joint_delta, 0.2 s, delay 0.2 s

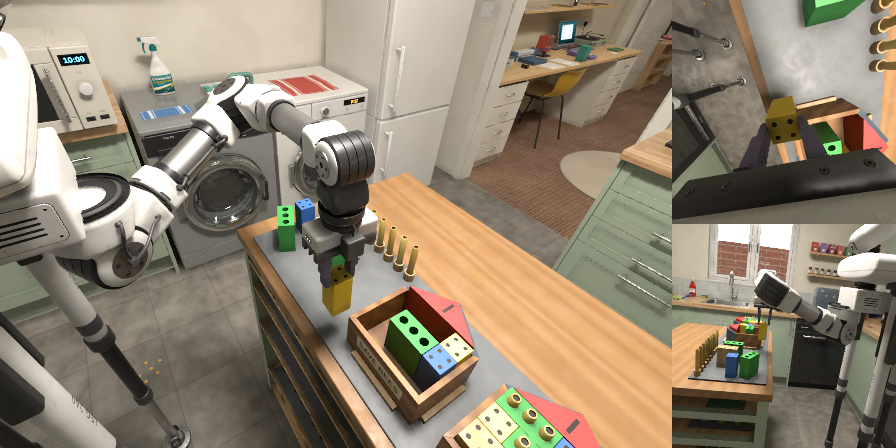R joints -32 111 72 120 63 94 -1, 554 -211 166, 0 0 -100, 100 -3 0, 38. Torso joints 608. Base. Camera 316 -536 606, 45 63 -63, 83 -55 4

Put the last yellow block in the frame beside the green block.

R587530521345497541552491 B500500500
